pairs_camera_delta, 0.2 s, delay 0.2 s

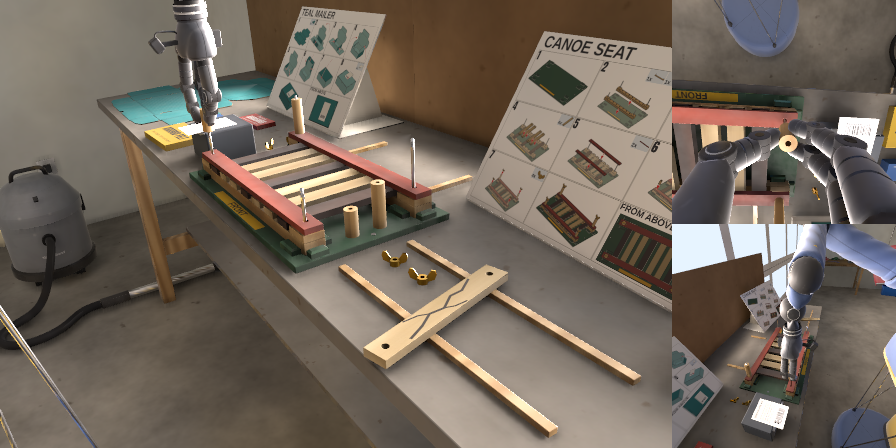R -256 -219 1154, 5 88 47, -51 -38 77, 7, tips 0 -15 176, 15 15 178, -15 15 178. Base. Camera 1244, -8 -90 -43

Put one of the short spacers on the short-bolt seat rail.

position x=+1 y=+7 z=+3 grip=-7 thumb thumb_x=+0 thumb_y=+17 thumb_z=-8 index index_x=+0 index_y=-14 index_z=-6 middle middle_x=+0 middle_y=-13 middle_z=-5 | base forward=+0 left=+0 turn_left=+0.0
